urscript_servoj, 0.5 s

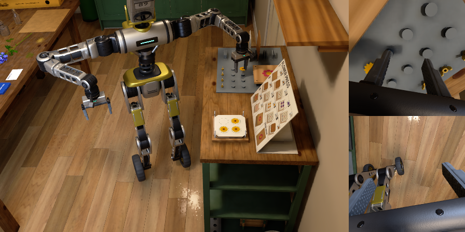R joints 92 89 -99 131 -95 85 -137, 299 -340 124, 0 0 -100, 0 -100 0, 110. L joints 108 128 -112 118 77 -88 -2, 176 525 82, 0 0 -100, 9 -100 0, 52. Torso joints 460. Base. Camera 1692 -298 1253, -72 18 -67, 31 95 -8
servoj([1.6045, 1.5532, -1.7284, 2.2931, -1.6517, 1.4765, -2.3972]) # right
rq_move(0) # right
servoj([1.8786, 2.2311, -1.9616, 2.0602, 1.3400, -1.5284, -0.0366]) # left
rq_move(134) # left
set_torso([0.460])
set_base([0.000, 0.000, 0.0000])

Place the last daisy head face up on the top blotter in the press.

servoj([1.6052, 1.5531, -1.7276, 2.2928, -1.6506, 1.4783, -2.3974]) # right
servoj([1.8613, 2.4071, -1.9249, 1.9002, 1.3161, -1.4957, -0.1117]) # left
set_base([0.000, 0.000, 0.0005])
